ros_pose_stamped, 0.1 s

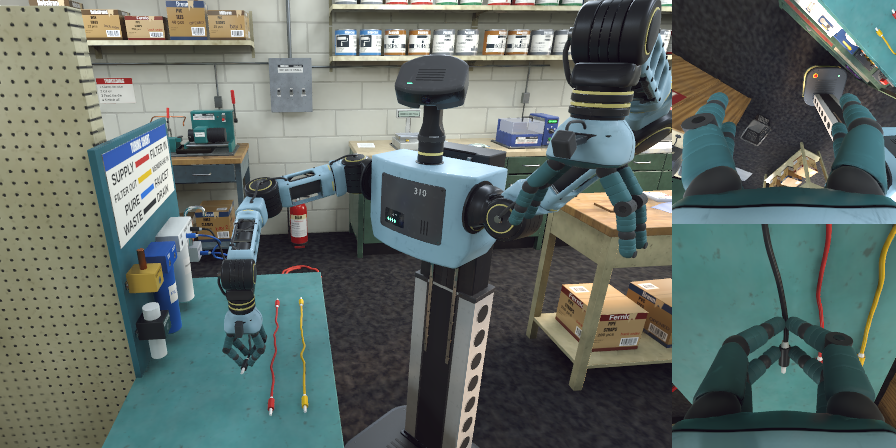R 517 -138 69, -1 -3 -100, -75 66 -1, 0, tips 19 -6 132, 19 10 131, -19 12 130, -19 -11 130. L 349 451 529, 0 0 -100, 0 -100 0, 112, tips 19 66 131, 19 -66 131, -19 -66 131, -19 66 131. Base. Camera 896 636 724, -61 -71 -36, -76 65 0
right_pose: {position: {x: 0.5168, y: -0.1378, z: 0.0685}, orientation: {x: 0.414, y: -0.910, z: 0.009, w: 0.012}}
right_gripper: {position: 0.0000}
right_thumb: {thumb_x: 0.0186, thumb_y: -0.0059, thumb_z: 0.1317}
right_index: {index_x: 0.0186, index_y: 0.0099, index_z: 0.1315}
right_middle: {middle_x: -0.0186, middle_y: 0.0121, middle_z: 0.1305}
right_ring: {ring_x: -0.0186, ring_y: -0.0107, ring_z: 0.1303}
left_pose: {position: {x: 0.3486, y: 0.4510, z: 0.5287}, orientation: {x: 1.000, y: 0.000, z: -0.001, w: 0.001}}
left_gripper: {position: 0.1117}
left_thumb: {thumb_x: 0.0186, thumb_y: 0.0661, thumb_z: 0.1311}
left_index: {index_x: 0.0186, index_y: -0.0661, index_z: 0.1310}
left_middle: {middle_x: -0.0186, middle_y: -0.0661, middle_z: 0.1310}
left_ring: {ring_x: -0.0186, ring_y: 0.0661, ring_z: 0.1310}
base: {forward: 0.0000, left: 0.0000, turn_left: 0.000}

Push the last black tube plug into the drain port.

right_pose: {position: {x: 0.5117, y: -0.1664, z: 0.0910}, orientation: {x: 0.254, y: -0.967, z: 0.002, w: 0.012}}
right_thumb: {thumb_x: 0.0186, thumb_y: 0.0262, thumb_z: 0.1085}
right_index: {index_x: 0.0186, index_y: -0.0332, index_z: 0.0955}
right_middle: {middle_x: -0.0186, middle_y: -0.0295, middle_z: 0.0979}
right_ring: {ring_x: -0.0186, ring_y: 0.0303, ring_z: 0.0979}
left_pose: {position: {x: 0.3490, y: 0.4507, z: 0.5286}, orientation: {x: 1.000, y: 0.000, z: 0.000, w: 0.000}}
base: {forward: 0.0000, left: 0.0001, turn_left: 0.000}
